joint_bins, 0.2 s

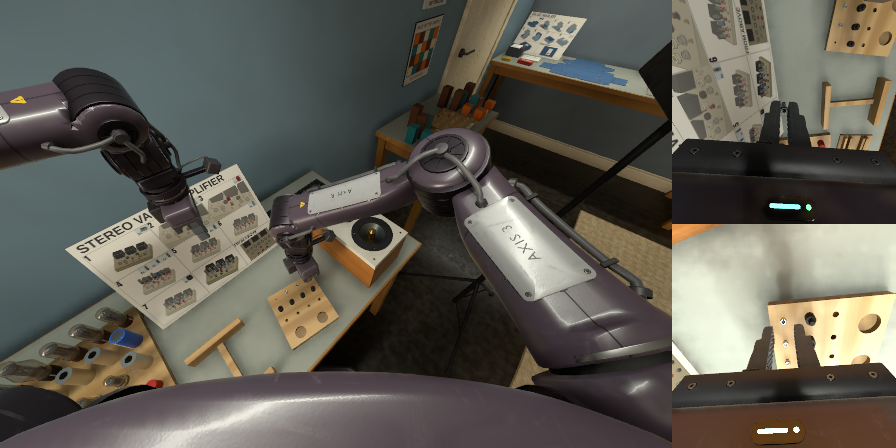R joints 94 -11 -123 77 -58 11 57, 424 94 885, -1 0 -100, -83 -55 1, 23. L joints 133 61 -128 114 -82 18 82, 430 307 1092, 0 0 -100, -83 -56 1, 8. Torso joints 804. Base. Head 0 52. Camera 132 3 1507, 61 0 -79, 0 -100 0

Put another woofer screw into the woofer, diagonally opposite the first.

127 128 128 127 128 128 128 53 128 128 128 128 128 128 128 0 128 128 128 128 128 128
